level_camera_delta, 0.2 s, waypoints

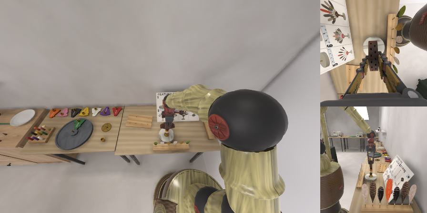R 59 729 394, 0 100 1, 5 1 -100, 27. Base. Camera 938, 0 79 62, 100 0 0

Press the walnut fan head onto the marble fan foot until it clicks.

R500508500500500500473
